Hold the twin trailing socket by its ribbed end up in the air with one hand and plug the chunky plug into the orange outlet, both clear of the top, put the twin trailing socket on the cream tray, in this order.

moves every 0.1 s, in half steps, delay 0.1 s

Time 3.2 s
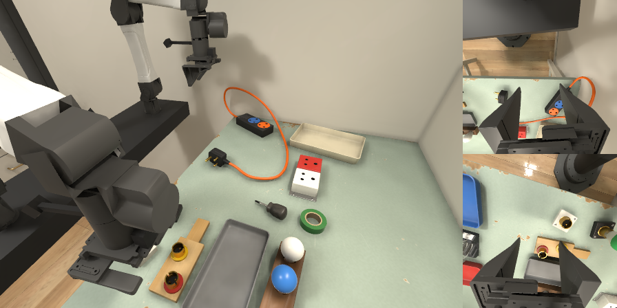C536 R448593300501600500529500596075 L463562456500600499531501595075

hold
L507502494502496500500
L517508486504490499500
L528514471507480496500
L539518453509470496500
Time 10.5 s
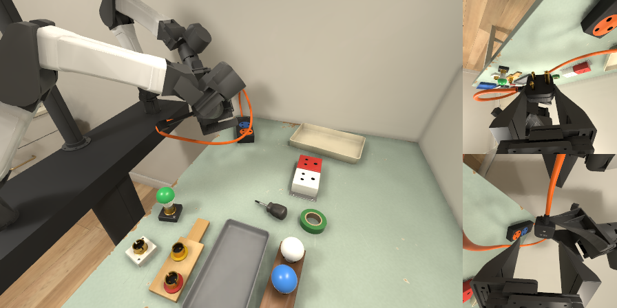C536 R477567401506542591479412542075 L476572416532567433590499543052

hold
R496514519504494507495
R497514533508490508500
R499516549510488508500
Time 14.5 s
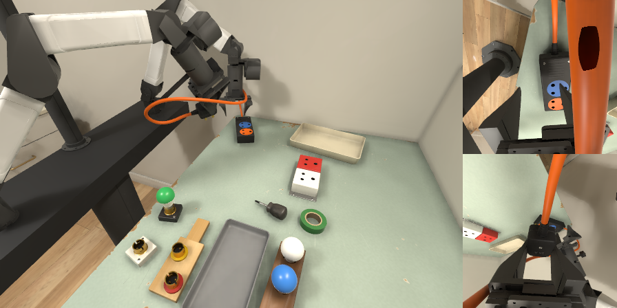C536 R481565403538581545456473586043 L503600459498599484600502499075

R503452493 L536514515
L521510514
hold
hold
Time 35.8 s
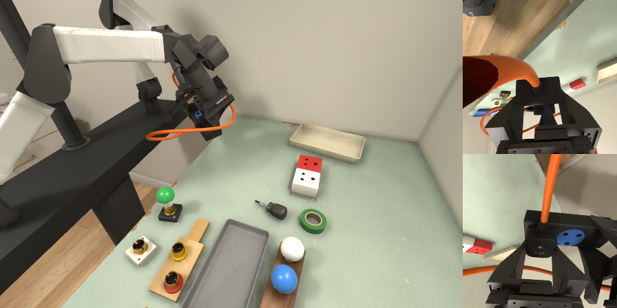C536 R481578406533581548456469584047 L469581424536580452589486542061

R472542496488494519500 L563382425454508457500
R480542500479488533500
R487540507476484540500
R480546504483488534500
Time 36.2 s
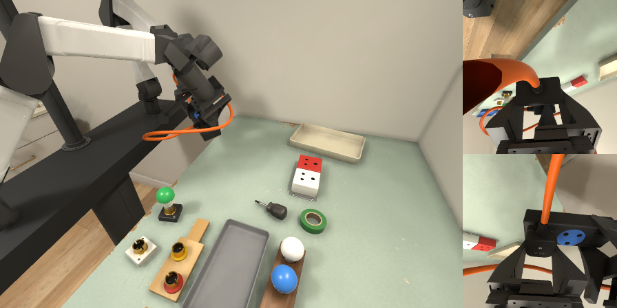C536 R481577405535581547456470585047 L469580424536579451590485542061

R469552499496500517500
R455560490503508503500
R457552489507510492500 L559388424
R461548490505508495500 L558386422458514456500
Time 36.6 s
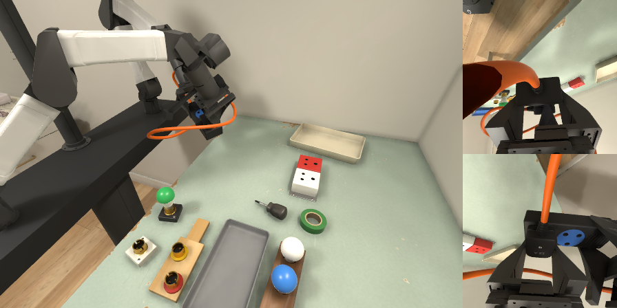C536 R481577406532582547455469584047 L470581424537579451589485543061

R468548495492498512500
R475548499482488531500
R485544505476484540500 L564384427454508457500
R485542505480488537500
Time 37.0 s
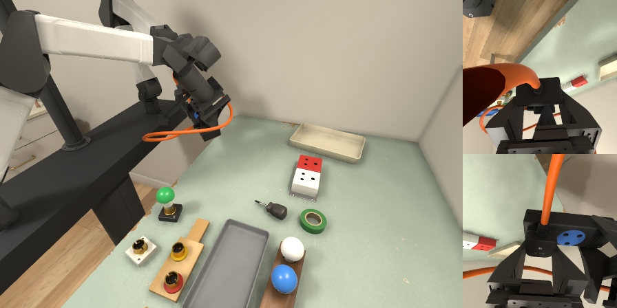C536 R481577406536580548457469584047 L469581424536579451590485541061

R473550498488496521500
R459562491499506506500
R454562488505510495500
R459554489505508493500
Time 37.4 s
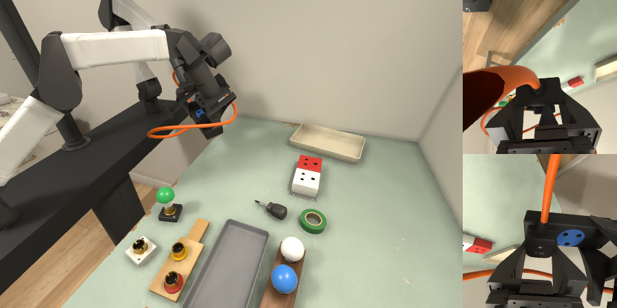C536 R482577406531583547455469584047 L470580424537579451589486544061

R473548498492496512500
R480548504477488536500 L559388425454508459500
R480546502480488531500 L561386425454508457500
R473546498491496516500 L558392428458512458500
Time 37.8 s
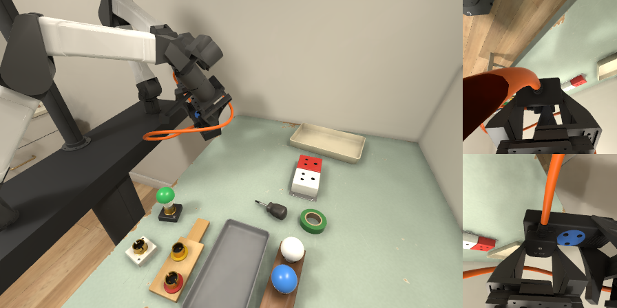C536 R482577406534581548456469584048 L470580424537578450589485543061

R472538494498502509500 L544416439470512466500
R485522495498502502500 L537440455482508475500
R495502497500502498500 L527462472493506485500
R505486497501502496500 L517478484501502494500
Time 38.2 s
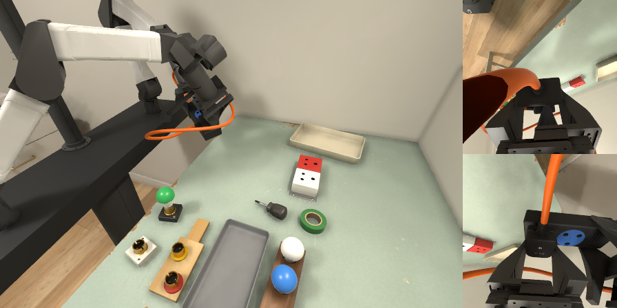C536 R481577406533581548456468584047 L469581424536579451589486543061

R507480496501502494500 L515482484501502496500
L515484484
hold
hold
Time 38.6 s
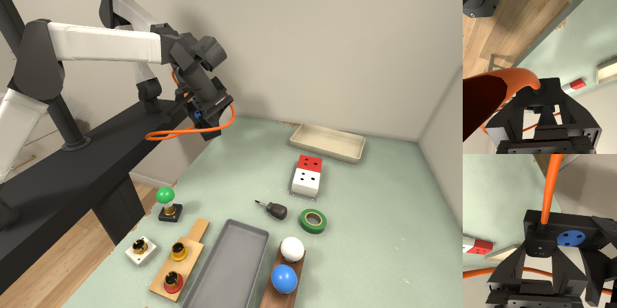C536 R482577406533581549456467584047 L469581424535581454589486543061

R506480499500500492528
R506478499501500494500 L516484488
R500472492
R491458486501500496500
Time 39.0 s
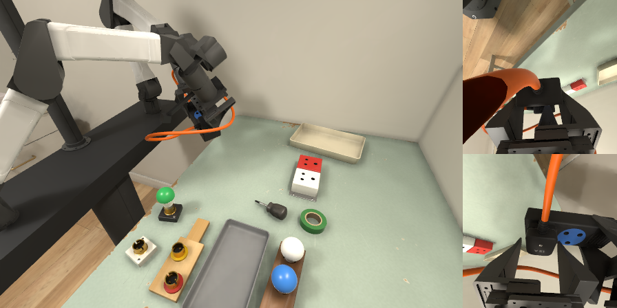C536 R482577406534580549456467584070 L468581425534582454589487543061

R477440472502500498500
R464426457500498502500
R451412443 L530472479491500486500
R443406435 L538470477490500484500
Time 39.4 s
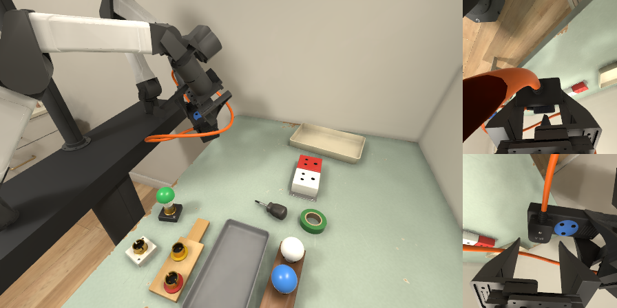C536 R478569402533580549456467583075 L467582425532583455590488543061

R430418435502500498500 L559462469484500481500
R425436441 L586452461478498476500
R433460455502498498500 L618446458473492471500
R452476470 L642446458471490470500
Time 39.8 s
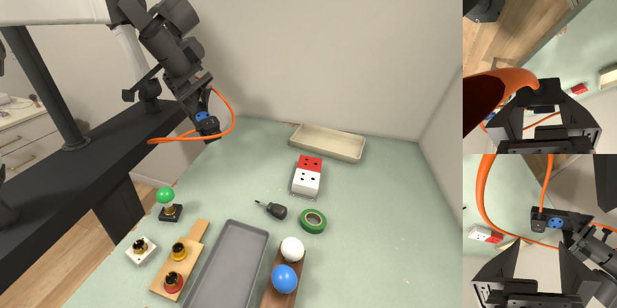C536 R467555390534580549456467584075 L471583425533584456589489544061

R472488484 L664452464471486470500
L678460471473484471500
L685462476473482471500
L684462478473482471500
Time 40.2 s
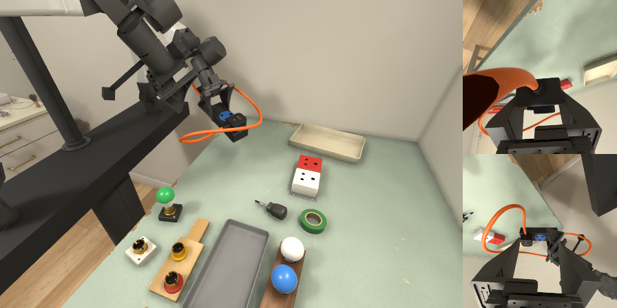C536 R461553387533580549456467584075 L493584424542577453583488554061

L686462479474482473500
L684460480476484473500
L678456481475484471500
L672454482477484470500
